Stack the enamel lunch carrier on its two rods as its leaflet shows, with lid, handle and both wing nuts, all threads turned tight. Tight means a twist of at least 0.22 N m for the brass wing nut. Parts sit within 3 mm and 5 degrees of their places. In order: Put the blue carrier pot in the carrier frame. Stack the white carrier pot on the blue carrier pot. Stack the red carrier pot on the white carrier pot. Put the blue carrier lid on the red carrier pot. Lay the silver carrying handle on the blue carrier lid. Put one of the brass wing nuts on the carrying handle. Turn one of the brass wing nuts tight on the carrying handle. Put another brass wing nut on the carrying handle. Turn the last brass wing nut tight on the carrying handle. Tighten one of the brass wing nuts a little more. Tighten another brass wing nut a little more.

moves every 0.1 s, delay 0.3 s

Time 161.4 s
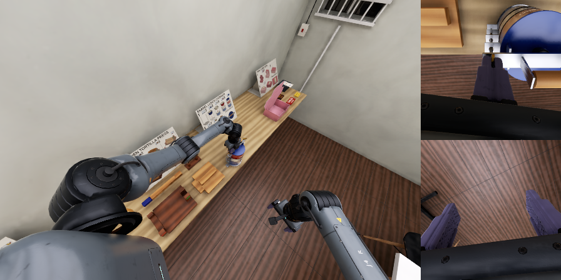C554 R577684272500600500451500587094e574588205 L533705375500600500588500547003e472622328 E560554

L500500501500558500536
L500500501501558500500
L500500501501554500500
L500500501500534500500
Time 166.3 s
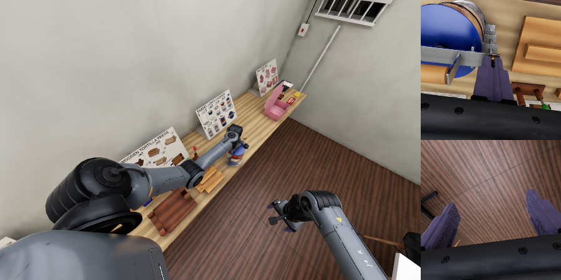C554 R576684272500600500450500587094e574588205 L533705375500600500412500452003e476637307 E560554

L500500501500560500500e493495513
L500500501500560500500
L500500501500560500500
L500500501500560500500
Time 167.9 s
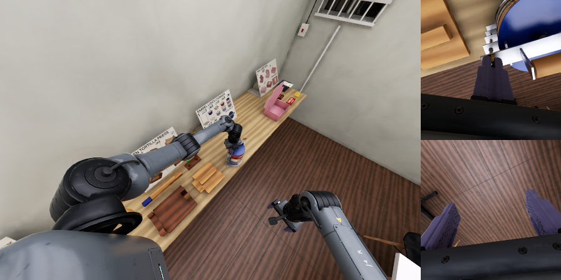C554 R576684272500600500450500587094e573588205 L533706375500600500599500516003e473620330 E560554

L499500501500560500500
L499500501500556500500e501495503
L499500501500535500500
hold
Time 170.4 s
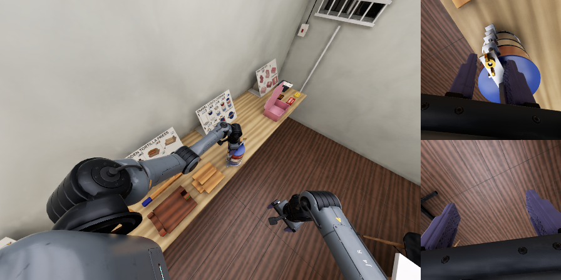C554 R576685272500600500450500587094e573588205 L533706375500600500478500597039e471630320 E560554

L500500500501443500500
L500500500500443500500
L500500500500442500500
L500500500501442501500
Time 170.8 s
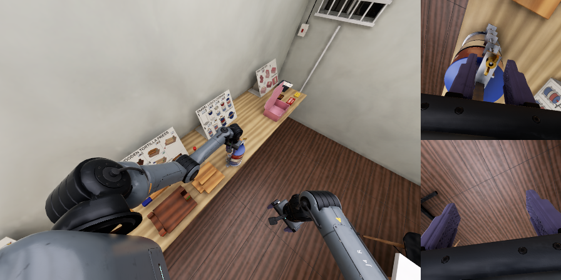C554 R576685272500600500450500587094e573588205 L533706375501600500405501533039e472636311 E560554

L500500500501442501500
L500500500501442500500
L501500500500442500500
L500500500500442500500
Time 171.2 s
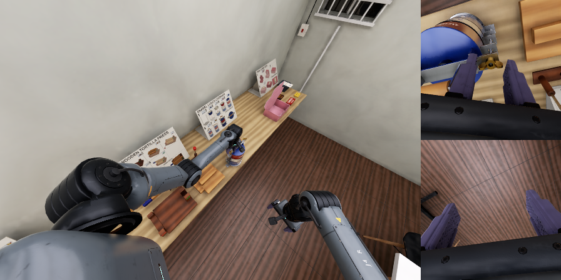C554 R576685272500600500450500587094e573588205 L533706375500600500410500456039e474637308 E560554

L500499501500442501461
L500500500500442501500
L500500500501446501500e514491501
L500500500501467501500
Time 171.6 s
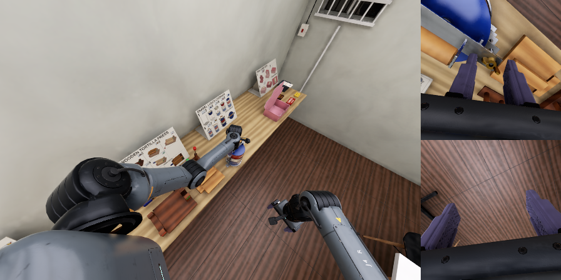C554 R577685272500600500450500587094e573588205 L533706375501600500478500402039e479636306 E560554

L500500500500493500500
L500500500500523500500
L499500500500547500500
L499500500500558500500
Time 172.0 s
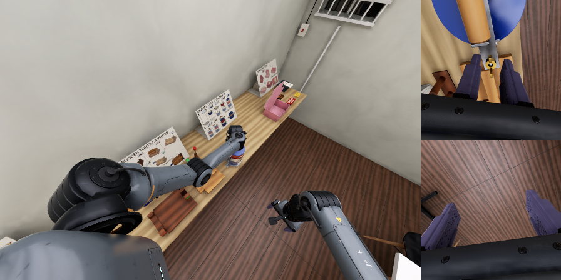C554 R576684272500600500450500587094e573588205 L533706375500600500538500408015e485632307 E560554

L499500500500560500500
L499500501500559500500
L499500501500559500500
L499500501500559500500
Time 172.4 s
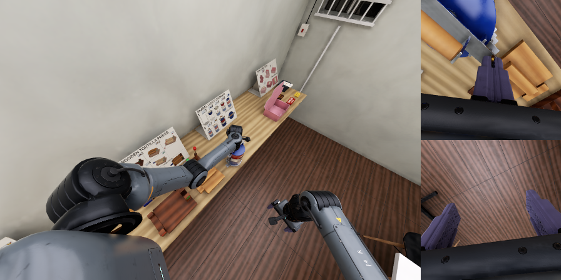C554 R576684272500600500450500587094e573588205 L533706375500600501472501404003e480635306 E560554

L499500501500560500500
L500500501500560500500
L500500502500559500500
L500500502500559500500
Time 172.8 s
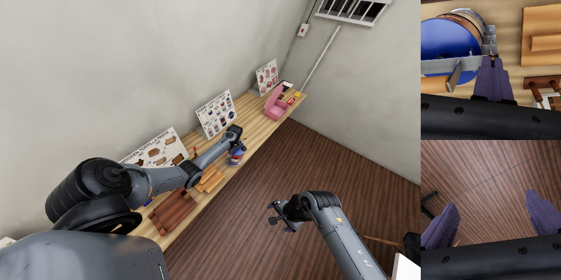C554 R577684272500600500450500587094e573588205 L533706375500600500407501462003e475637307 E560554

L500500502500560500500
L501500501500560500500e497490518
L501500501500559500500
L501500501500559500500
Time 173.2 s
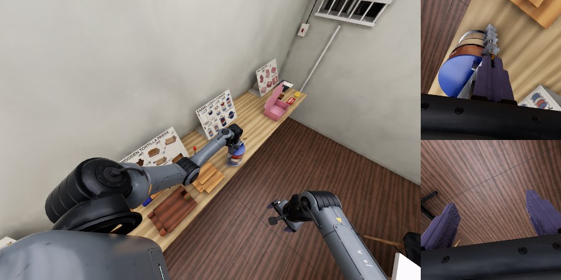C554 R576685272500600500450500587094e573588205 L533706375500600500413500549003e472637310 E560554

L501500501500560500500
L501500501500560500500
L501500501500559500500
L501500501500559500500
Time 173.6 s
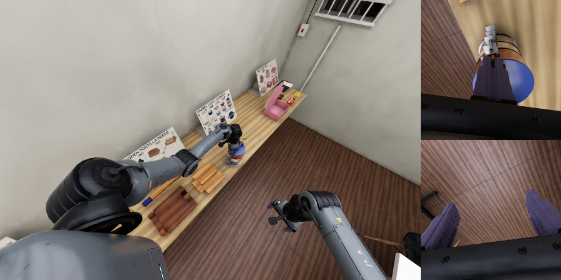C554 R576685272500600500450500587094e573588205 L533706375500600500484500599003e471632317 E560554

L501500500500560500500
L501500500500559500500
L501500500500559500500
L500500500500559500500
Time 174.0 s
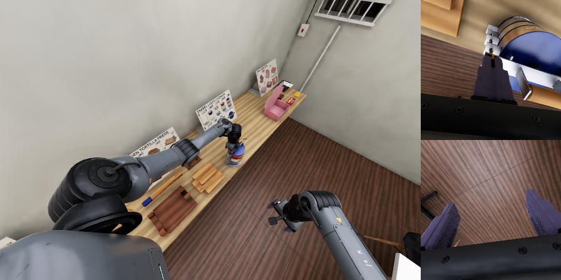C554 R576685272500600500450500587094e573588205 L533706375500600500567500574003e472625326 E560554

L500500500500559500500
L500500500500559500500
L500500500500559500500
L500500500500559500500e502494503
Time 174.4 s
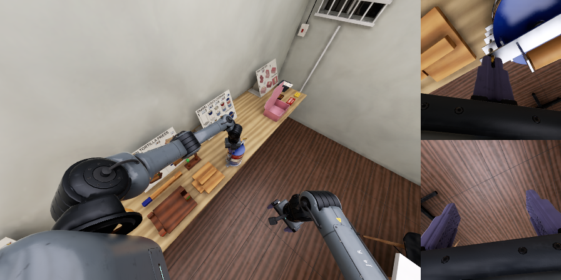C554 R577685272500600500450500587094e573588205 L533706375500600500598500482003e474617332 E560554

L499500500500554500536
L499500500500534500500
hold
hold
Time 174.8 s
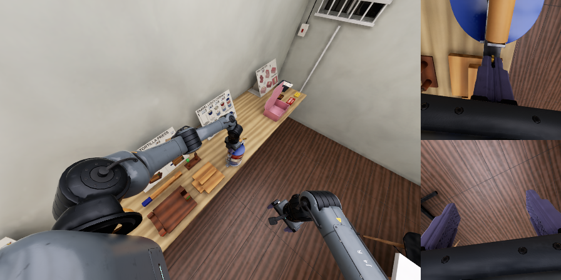C554 R577685272500600500451500587094e573588205 L533706375500600500557500418003e475615333 E560554

hold
hold
hold
hold
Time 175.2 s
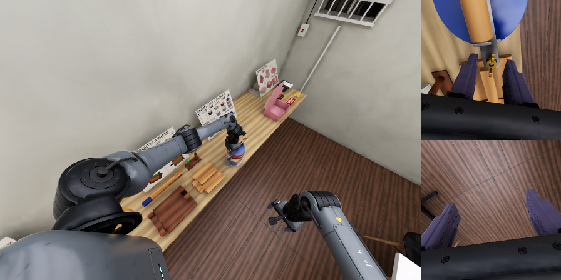C554 R577685272500600500450500587094e573588205 L533706375500600500540500408039e475614334 E560554

R500498499500493500460 L500484501500500500503
R500496498500485500460 L500468500
R501493498500476500460 L500464501
R500492495500466500500 L500471500
R500490493500457500460 L500483500
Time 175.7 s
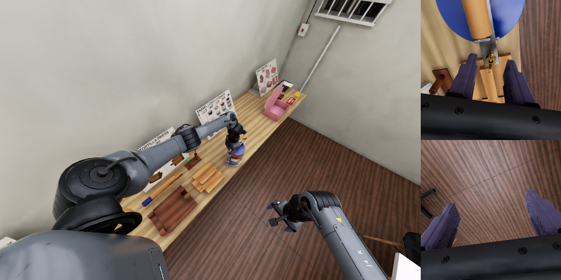C554 R576684272500600500444500583094e574587205 L533701375500600500540500408039e474613334 E560554

R500487493500451500466e506478497
R500486492500449500500e506475497
R500487492500448500500e505476496
R500487492500448500500e504477496
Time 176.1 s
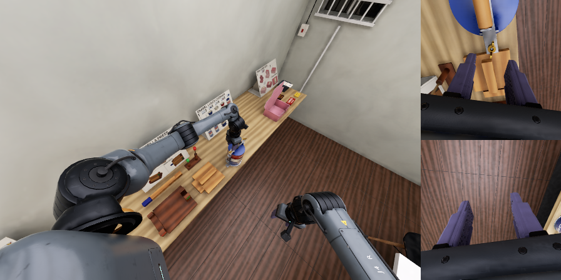C554 R577680270500600500408500540054e576582203 L533691375500600500540500409042e472611337 E560554

R500486492500448500500e503477496
R501487493500448500500e501476497 Le501501499
R501488493500448500500
R499487491499448500500
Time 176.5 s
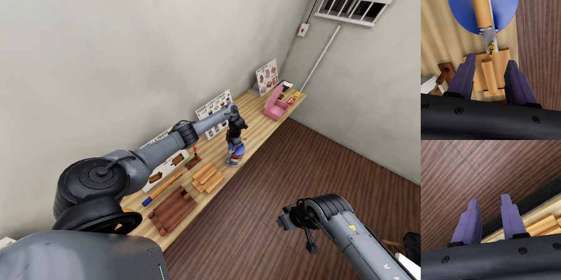C554 R577674266500600501407501463030e578572201 L533691375500600500540500409042e472612337 E560554

R500484493500448500500
R500487493500447500500e497473498
R500488492500447500500
R500487493500448500500e499483495
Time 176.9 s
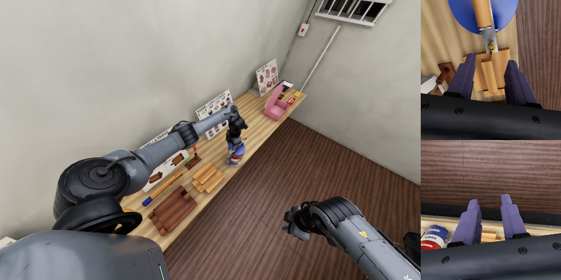C554 R577668263500600500462500407030e578561199 L533691375500600500540500408042e472611337 E560554

R500486493500448500500e500486493
R500487492500448500500e501489492 L500500500
R501487492500448500500e500487492
R501487492500448500500e500489492
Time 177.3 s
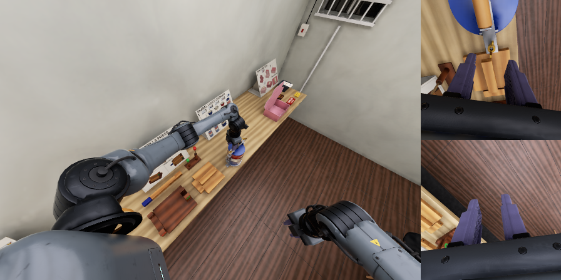C554 R577662260500600500541500409030e577551198 L533691375500600500540500409042e472611337 E560554

R501486493500448500500e499488492
R500487492500447500500e501491490
R500487492500447500500e500489491
R500487493499448500500e500491492
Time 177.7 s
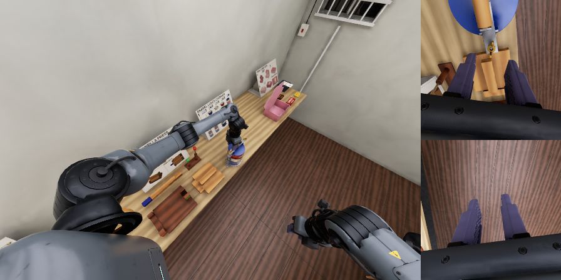C554 R577656256500600500594500465030e577545194 L533691375500600500540500408042e472611337 E560554

R500487493499448500500e498489493
R500487493500450500500e499489491
R501488493500453500500e500491491
R501491494500462500500
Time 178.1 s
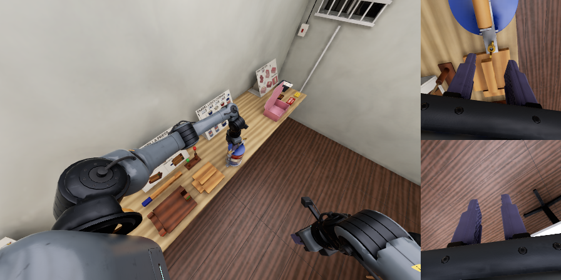C554 R577649252500600500585500552030e577539189 L533691375500600500540500408042e472611337 E560554

R500493496500472501500
R499495497499481501500
R500497499500489500500
R500499500500495500500
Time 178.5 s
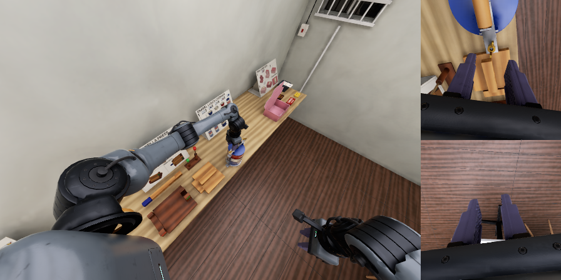C554 R577645250500600500542500591030e577535186 L533691375500600500540500409042e472611337 E560554

hold
hold
hold
L501500499
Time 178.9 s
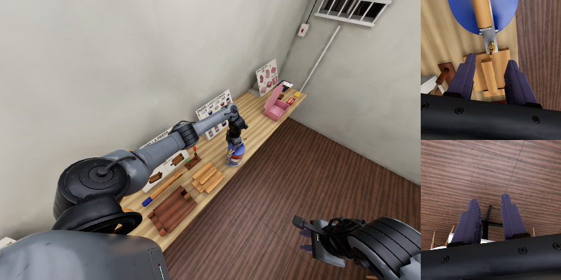C554 R577645250500600500532500595030e576534186 L533691375500600500540500408042e472611337 E560554

L505502498501498499500
L513505494501495496500
L522508488500492493500e497509496
L531510482500488489500e495511495
L539511475498485486500e492515492
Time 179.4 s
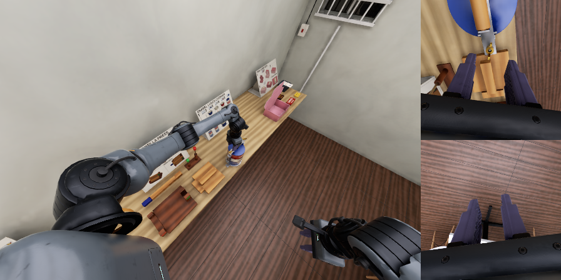C554 R577645250500600500532500595030e576534186 L536692374503600501544500410042e472613336 E560554

L546511465496483483500e491519489
L553510453493481479500e489523487
L555511436488479477500e486527482
L551514419482477477500e483533475
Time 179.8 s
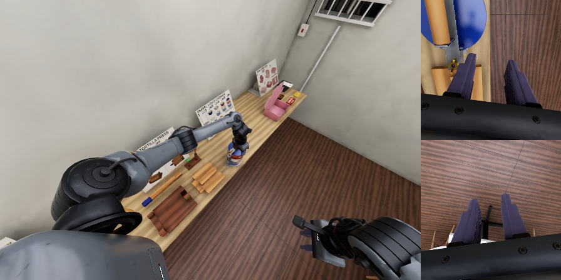C554 R577644250500600500532500595030e576534186 L552696363522597501561486422042e470619332 E560554

L544512404476476478500e480536469
L536504395470475478500e477536465
R500500500 L527496393466474480500e474534461
L514492397464475484500e472532458
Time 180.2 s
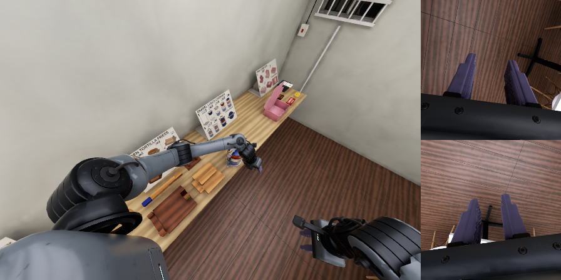C554 R577644249500600500532500595030e576534186 L574702329554584490572448454042e463632322 E560554

L503488405463475488500e470529455
L496482416461474490500e469524453
L493476428461474491500e469519453
L490472441461476493500e470514454
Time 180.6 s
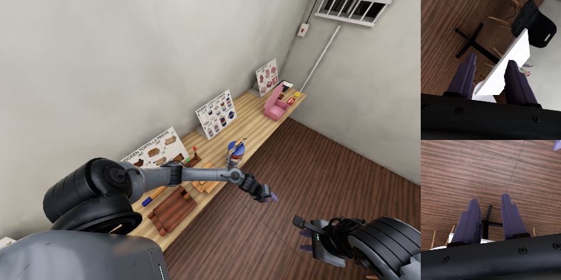C554 R577644249500600500532500595030e576534186 L581699289576562478565424509042e455643309 E560554

L487469453462477494500e471510457
L486469466465478494500e473506460
L486471476468479495500e476503464
L486475485472481496500e479500469
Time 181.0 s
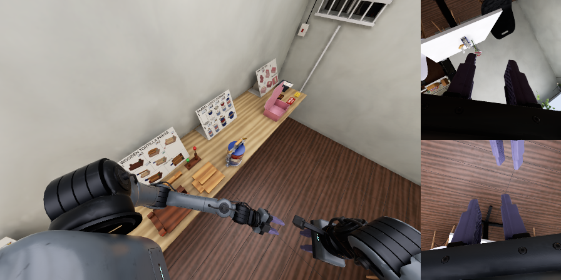C554 R577644249500600500532500595030e576534186 L578688260590540480541444572042e442652289 E560554

L487480491477485497500e482499474
L489484495482488497500e486498479
L492489499487491498500e491498485
L496494500492495499500e495499491
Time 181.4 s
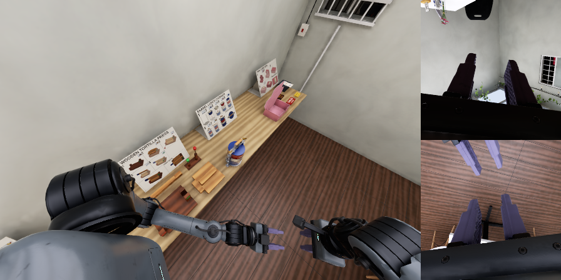C554 R577644249500600500532500595030e576534186 L571676250596527493512483598042e431653273 E560554

L499497500e498500496
L500499500499499500500e500500499
hold
hold
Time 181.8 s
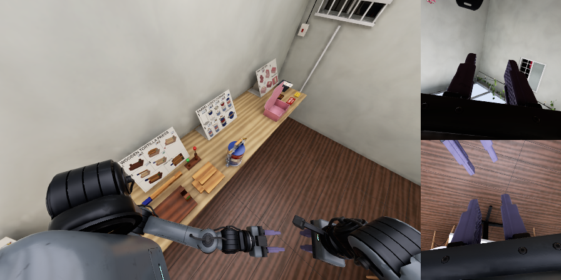C554 R577644249500600500532500595030e576534186 L568672250597524499501500600042e426652266 E560554

B501500502
B504502508
L500500500 B509504519
B515506531
